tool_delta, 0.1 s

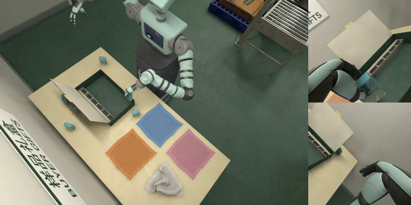R -419 861 966, 0 100 0, -69 0 -72, 81, tips 13 -10 103, 18 89 104, 3 90 105. L -91 1066 536, -24 97 0, 78 20 59, 19, tips 13 -23 104, 18 -54 105, 4 -54 105. Base. Camera 1257, 7 91 41, 100 -7 0

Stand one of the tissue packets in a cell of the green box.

R500500500 L496470506502497488485t500493498i500504499m500502499 B500500500
